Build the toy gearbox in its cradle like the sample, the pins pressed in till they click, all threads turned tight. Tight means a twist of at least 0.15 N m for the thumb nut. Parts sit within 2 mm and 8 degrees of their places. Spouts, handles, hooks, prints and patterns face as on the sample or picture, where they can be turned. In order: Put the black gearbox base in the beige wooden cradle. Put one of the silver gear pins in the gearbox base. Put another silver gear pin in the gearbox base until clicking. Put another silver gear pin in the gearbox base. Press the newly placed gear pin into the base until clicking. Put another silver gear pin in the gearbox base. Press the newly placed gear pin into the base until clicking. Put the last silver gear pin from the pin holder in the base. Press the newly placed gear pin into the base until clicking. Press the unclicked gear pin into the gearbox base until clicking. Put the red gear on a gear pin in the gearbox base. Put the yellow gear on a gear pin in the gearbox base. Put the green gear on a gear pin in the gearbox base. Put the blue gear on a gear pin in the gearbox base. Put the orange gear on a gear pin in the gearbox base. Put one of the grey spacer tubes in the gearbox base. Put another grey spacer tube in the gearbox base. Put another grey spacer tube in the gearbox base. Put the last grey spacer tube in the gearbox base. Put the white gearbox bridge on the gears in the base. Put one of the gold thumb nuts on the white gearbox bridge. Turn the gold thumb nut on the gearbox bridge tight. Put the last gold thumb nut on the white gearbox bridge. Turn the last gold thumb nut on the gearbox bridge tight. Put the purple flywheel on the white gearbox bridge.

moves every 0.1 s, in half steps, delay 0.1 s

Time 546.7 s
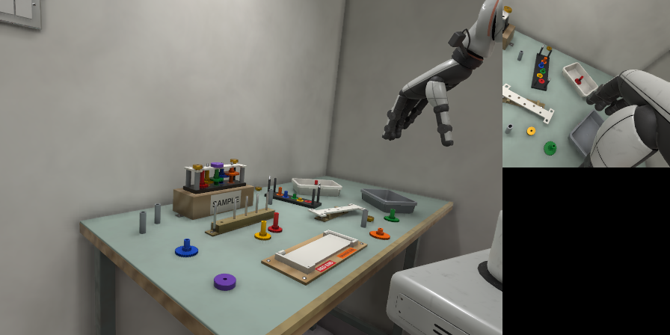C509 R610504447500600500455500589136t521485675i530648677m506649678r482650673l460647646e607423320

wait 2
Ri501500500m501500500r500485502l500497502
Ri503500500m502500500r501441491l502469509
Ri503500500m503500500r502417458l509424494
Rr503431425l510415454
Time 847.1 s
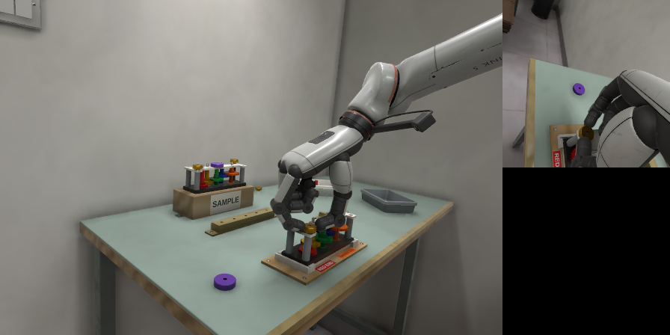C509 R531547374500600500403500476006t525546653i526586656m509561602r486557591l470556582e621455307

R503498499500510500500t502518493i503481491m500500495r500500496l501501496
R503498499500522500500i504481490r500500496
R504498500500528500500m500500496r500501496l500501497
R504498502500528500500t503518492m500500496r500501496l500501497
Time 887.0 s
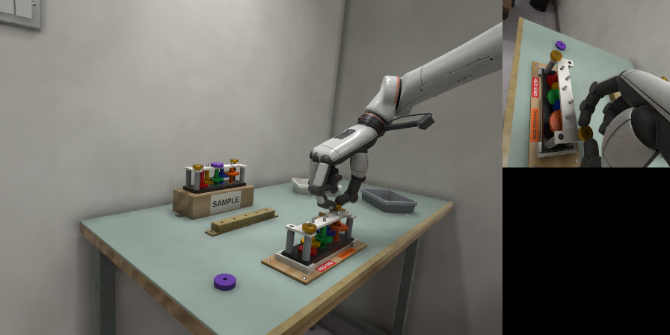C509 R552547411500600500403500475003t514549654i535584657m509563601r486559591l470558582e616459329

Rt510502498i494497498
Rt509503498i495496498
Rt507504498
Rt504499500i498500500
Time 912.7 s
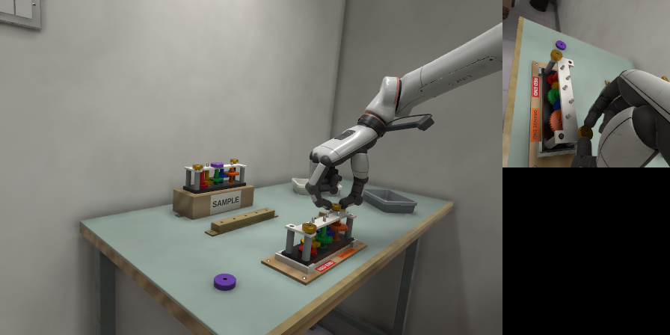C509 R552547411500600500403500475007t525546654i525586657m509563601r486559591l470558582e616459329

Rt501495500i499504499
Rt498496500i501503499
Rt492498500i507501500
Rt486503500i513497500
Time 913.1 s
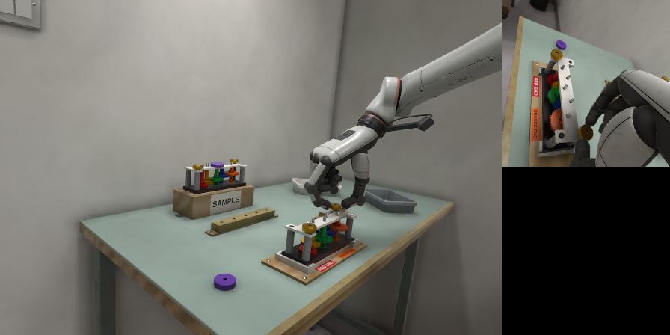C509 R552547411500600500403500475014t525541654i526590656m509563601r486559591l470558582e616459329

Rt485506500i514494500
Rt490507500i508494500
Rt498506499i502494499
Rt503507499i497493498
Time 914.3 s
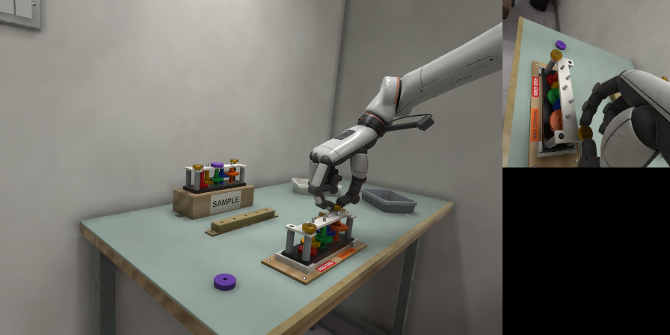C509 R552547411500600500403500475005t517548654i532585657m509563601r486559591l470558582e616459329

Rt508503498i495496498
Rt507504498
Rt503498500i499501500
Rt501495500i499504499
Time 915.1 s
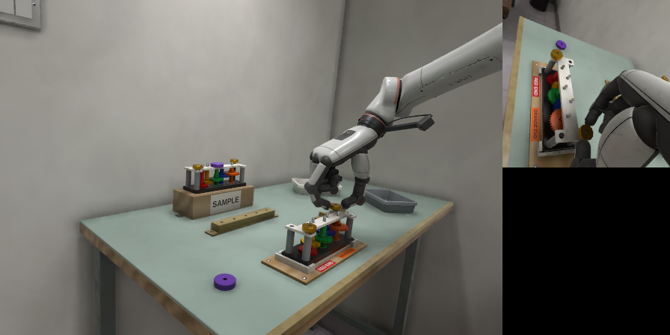C509 R552547411500600500403500475014t523541654i527590656m509563601r486559591l470558582e616459329

Rt488506500i511494500
Rt495506500i504494500
Rt501507499i498494499
Rt505507499i496493498
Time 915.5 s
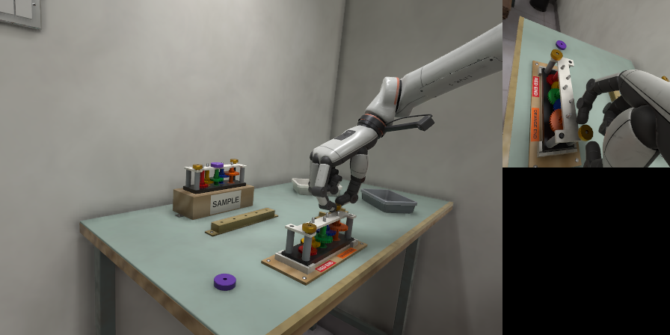C509 R552547411500600500403500475004t509548654i540583656m509563601r486559591l470558582e616459329

Rt505505500i496495499
hold
Rt505502499i496497498
Rt507501499i495498498
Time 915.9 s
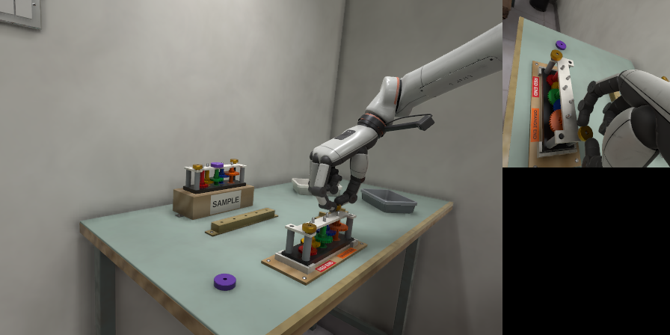C509 R552547411500600500403500475000t512551654i537582657m509563601r486559591l470558582e616459329

Rt508500499i494498498
Rt509501499i493498498
Rt510502498i494497497
Rt509503498i494496497
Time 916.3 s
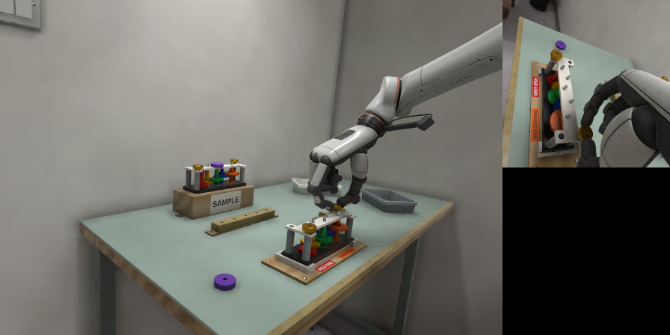C509 R552547411500600500403500475006t518547654i530586657m509563601r486559591l470558582e616459329

Rt507504498i497495498
Rt503499500i498500500
Rt502496500i499503500
Rt502495500i500504499
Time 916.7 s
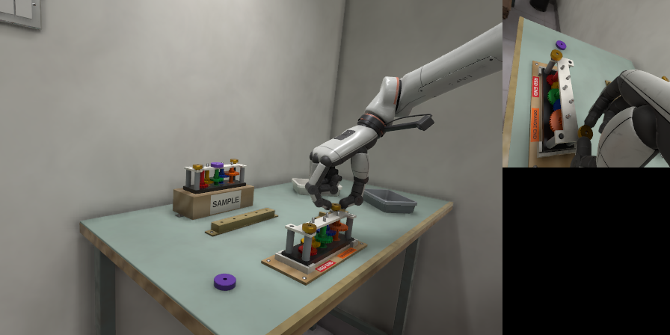C509 R552547411500600500403500475008t525545654i525587657m509563601r486559591l470558582e616459329

Rt497496500i502503499
Rt490499500i508500500
Rt485503500i513496500
Rt486506500i514494500
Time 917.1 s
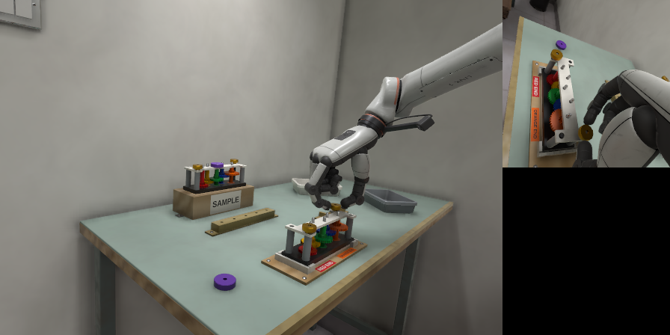C509 R552547411500600500403500475014t519541654i530590656m509563601r486559591l470558582e616459329

Rt492507500i507494500
Rt499507499i500494499
Rt504507499i496493498
Rt505506499i496493498
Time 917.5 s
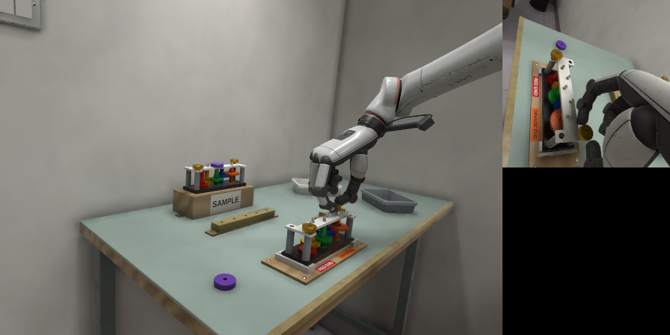C509 R552547411500600500403500475002t509550653i539583656m509563601r486559591l470558582e616459329

Rt505503500i497496499
Rt505502500i496497499
Rt506501499i495498498
Rt507500499i494498498
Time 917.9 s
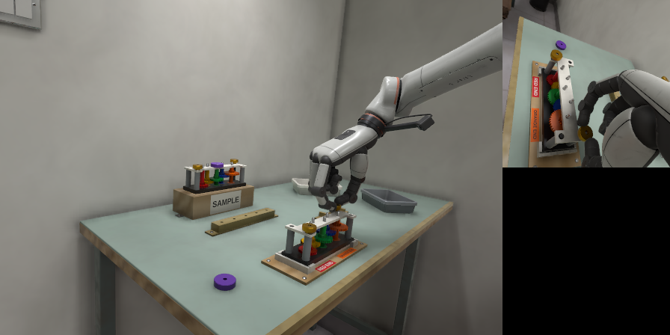C509 R552547411500600500403500475001t512551654i537582657m509563601r486559591l470558582e616459329

Rt509501499i494498498
Rt510502499i494497498
Rt509503498i494496497
Rt508503498i496495498
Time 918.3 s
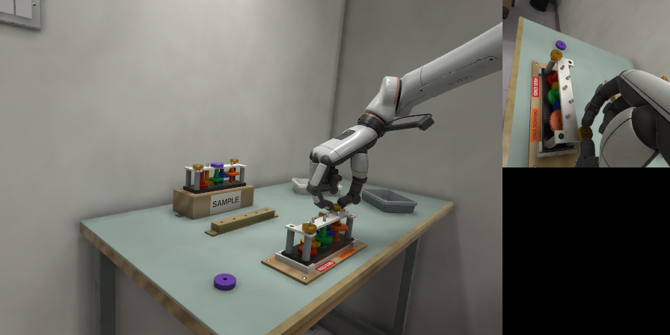C509 R552547411500600500403500475006t520547654i529586657m509563601r486559591l470558582e616459329

Rt506504498i498495498
Rt503497500i499501500
Rt501494500i499504499
Rt499495500i500504499
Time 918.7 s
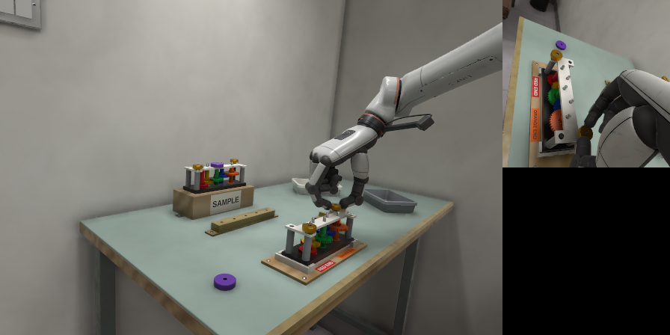C509 R552547411500600500403500475009t526545654i525588657m509563601r486559591l470558582e616459329

Rt493497500i506502499
Rt487502500i512498500
Rt485505500i514495500
Rt490507500i510494500
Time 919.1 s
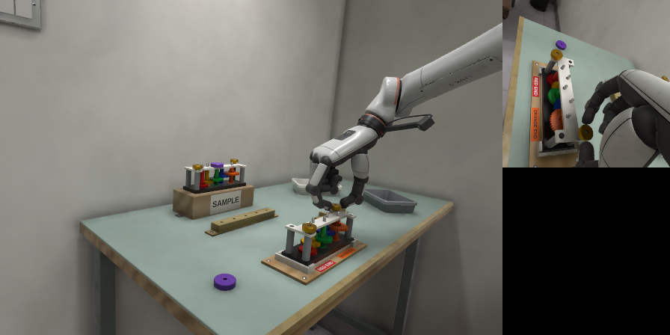C509 R552547411500600500403500475013t516542654i534589656m509563601r486559591l470558582e616459329

Rt496507500i503494500
Rt502507500i498493499
Rt504507499i495493498
Rt505504499
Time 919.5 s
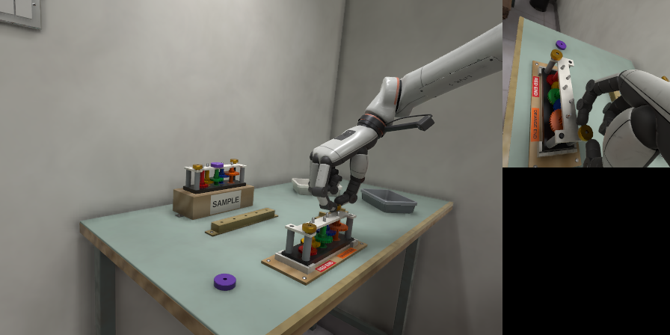C509 R552547411500600500403500475000t510551654i539582656m509563601r486559591l470558582e616459329

Rt505502499
Rt506501499i496497498
Rt507501499i495498498
Rt508501499i493498498
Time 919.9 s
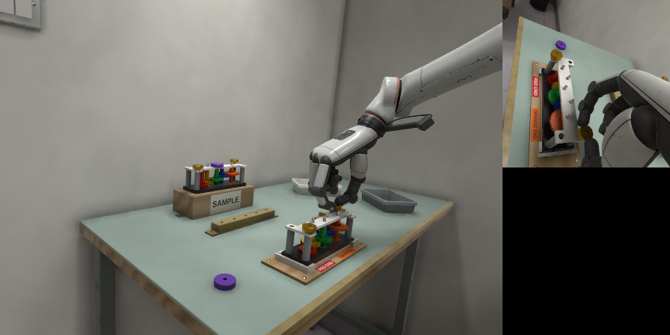C509 R552547411500600500403500475002t513550654i536583657m509563601r486559591l470558582e616459329

Rt509501499i493498498
Rt509502498i493497498
Rt509503498i495496498
Rt507504498
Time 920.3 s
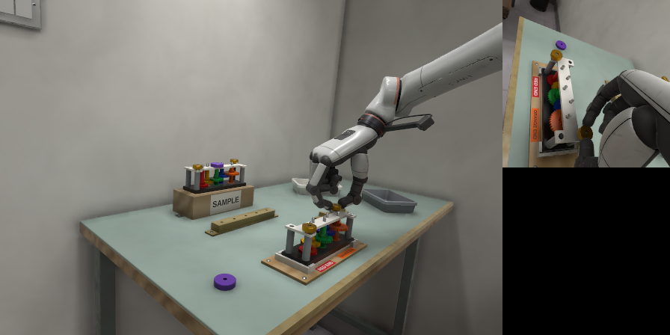C509 R552547411500600500403500475007t522546654i527586657m509563601r486559591l470558582e616459329

Rt504498500i499500500
Rt502495500i500504499
Rt500495500i499504499
Rt495497500i503503499
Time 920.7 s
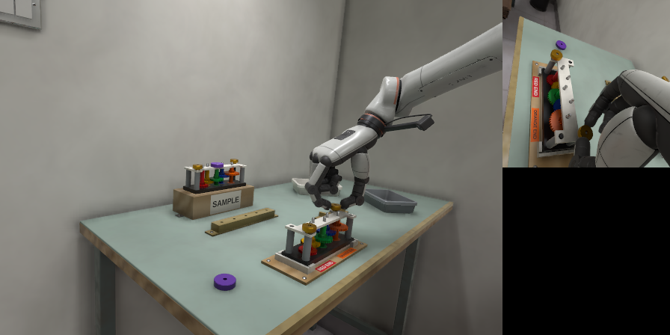C509 R552547411500600500403501475012t527543654i525589656m509563601r486559591l470558582e616459329

Rt489500500i509499500
Rt485504500i514496500
Rt487506500i513494500
Rt493507500i506494500
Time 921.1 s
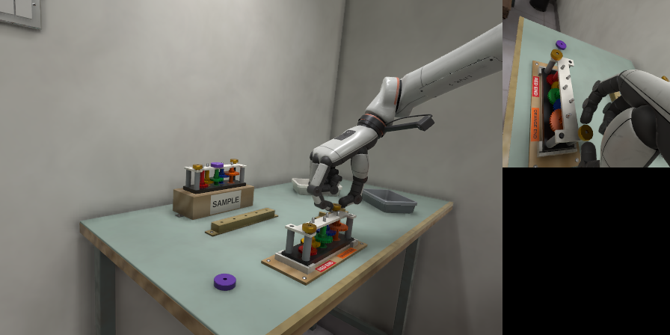C509 R552547411500600500403500475010t513544654i537588656m509563601r486559591l470558582e616459329

Rt500507500i499493499
Rt504507499i495493498
Rt505505500
Rt505503500i497496499
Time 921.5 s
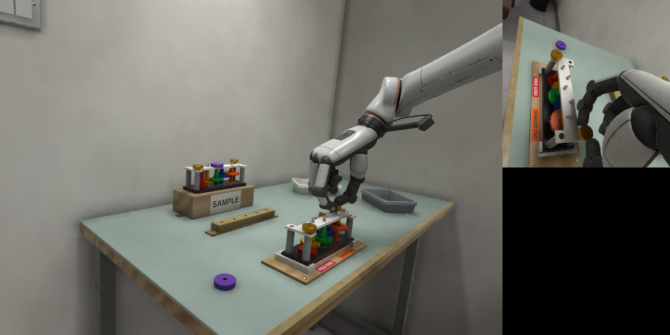C509 R552547411500600500403500475000t511551654i538582656m509563601r486559591l470558582e616459329

Rt505502499i496497499
Rt506501498i495497498
Rt508500498i494498498
R503500499t509501499i494498498
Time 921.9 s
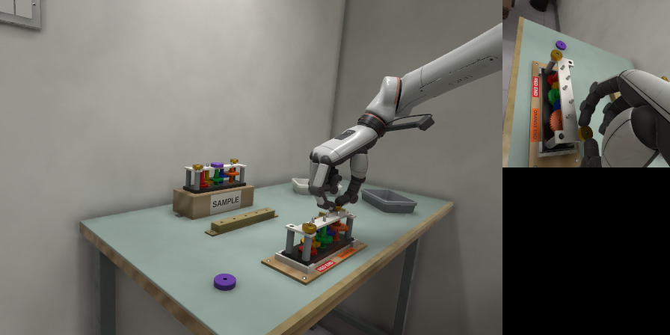C509 R552547411500600500403500475002t514549654i535583657m509563601r486559591l470558582e616459329

Rt510502499i494497498
Rt509503499i494496498
Rt507504498
Rt504499500i498500500
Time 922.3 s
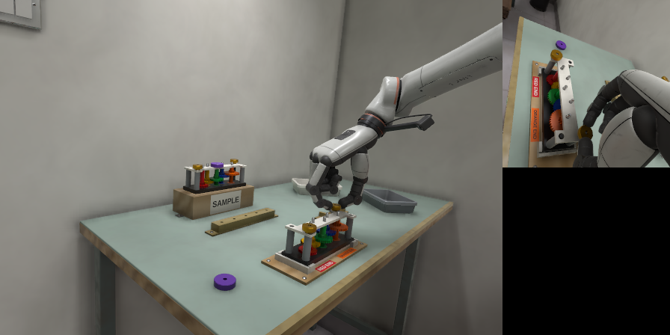C509 R552547411500600500403500475007t523546654i526586657m509563601r486559591l470558582e616459329

Rt502497500i499502499
Rt502495500i500504499
Rt498496500i501503499
Rt492498500i507501500
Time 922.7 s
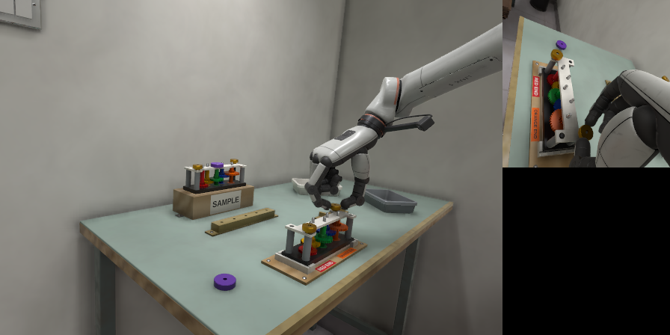C509 R552547411500600500403501475012t526542654i525590656m509563601r486559591l470558582e616459329

R501498498t486502500i512497500
Rt485505500i514494500
Rt491506500i509494500
Rt498507500i502494500
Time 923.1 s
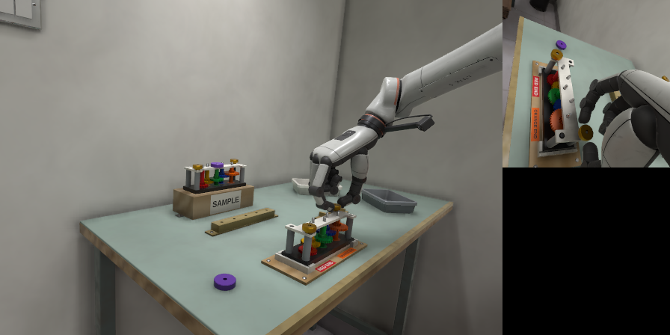C509 R552547411500600500403500475008t510545654i539586656m509563601r486559591l470558582e616459329

Rt503507499i496493499
Rt504507499i495493498
Rt504504499i496496498
Rt505502499
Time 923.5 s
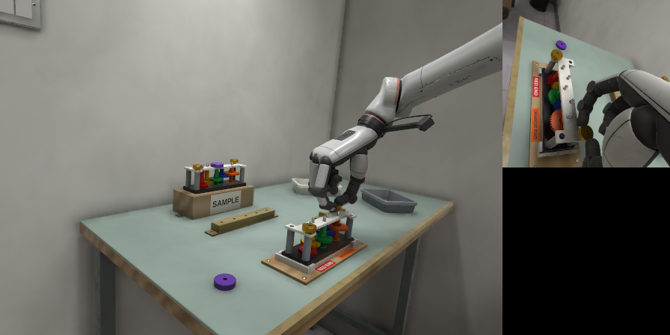C509 R552547411500600500403500475000t511551654i538581657m509563601r486559591l470558582e616459329

Rt506501499i496498498
Rt508501499i495498498
Rt509501499i494498498
Rt509502499i493497498
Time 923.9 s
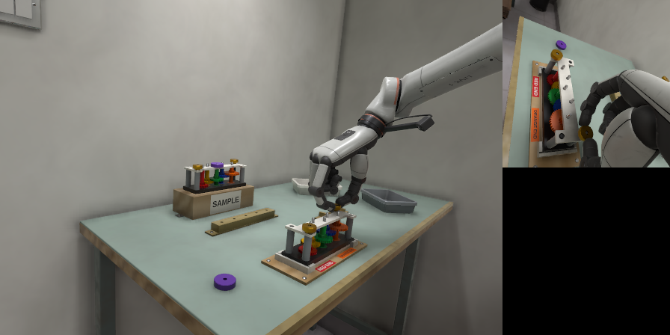C509 R552547411500600500403500475004t515548654i534584657m509563601r486559591l470558582e616459329

Rt509503498i494496497
Rt508503498i495496498
Rt507504498
Rt503498500i498501500
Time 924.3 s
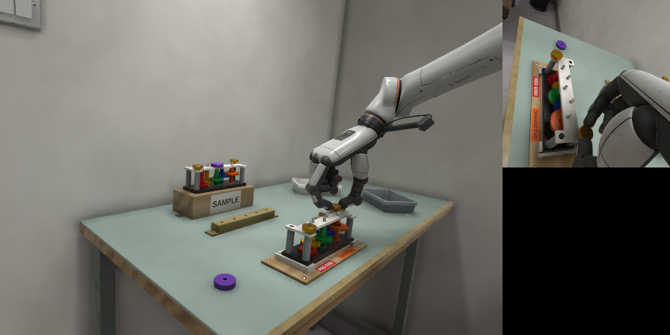C509 R552547411500600500403500475007t524546654i526586657m509563601r486559591l470558582e616459329

Rt502495500i499504499
Rt500495500
Rt495497500i505502499
Rt488501500i511499500
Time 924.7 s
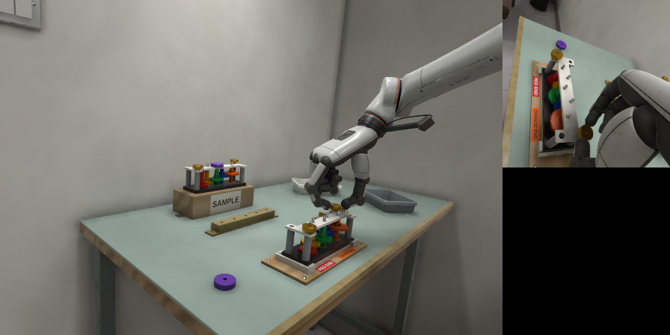C509 R552547411500600500403500475013t526542654i525590656m509563601r486559591l470558582e616459329

Rt484504500i514496500
Rt488506500i511494500
Rt495506500i504494500
Rt502507499i499493499
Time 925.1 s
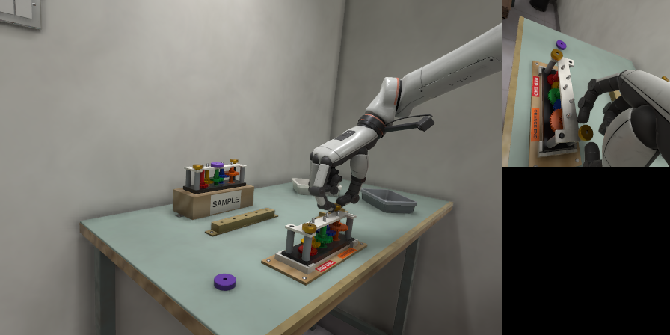C509 R552547411500600500403500475006t509546654i540585656m509563601r486559591l470558582e616459329

Rt505507499i496493499
Ri496495499
Rt504503500
Rt505502499i496497498
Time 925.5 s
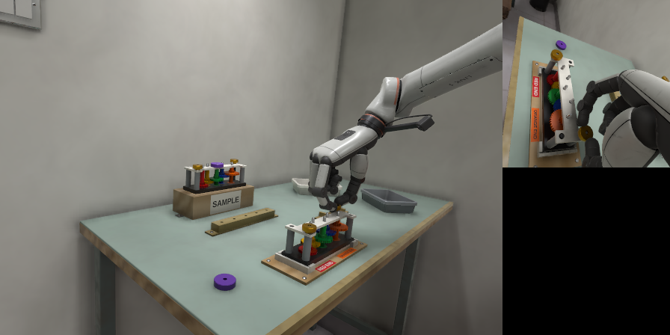C509 R552547411500600500403500475000t512551654i538581657m509563601r486559591l470558582e616459329

Rt507501499i495498498
Rt508500499i494498498
Rt509501499i493498498
Rt509502498i493497497
